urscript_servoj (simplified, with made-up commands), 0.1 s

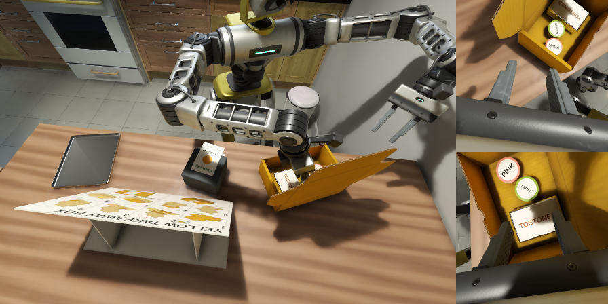R joints 97 25 -83 79 -76 80 -29, 519 -32 144, 6 39 -92, 99 -11 2, 53. L joints 118 58 -104 92 -56 68 -33, 508 213 206, 26 -53 -81, -90 -43 0, 40. Torso joints 355. Base. Camera 725 -311 660, -51 15 -85, 27 96 1
right: servoj([1.6845, 0.4406, -1.4517, 1.3778, -1.3211, 1.3937, -0.5130])
right: rq_move(132)
left: servoj([2.0520, 1.0106, -1.8188, 1.6060, -0.9811, 1.1809, -0.5802])
left: rq_move(163)
set_torso([0.355])
set_base([0.000, 0.000, 0.0000])

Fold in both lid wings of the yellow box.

right: servoj([1.6981, 0.6447, -1.4218, 1.5036, -1.2781, 1.3556, -0.4703])
right: rq_move(139)
left: servoj([2.0533, 1.0096, -1.8185, 1.6052, -0.9813, 1.1824, -0.5792])
set_torso([0.354])
set_base([0.000, 0.000, 0.0003])
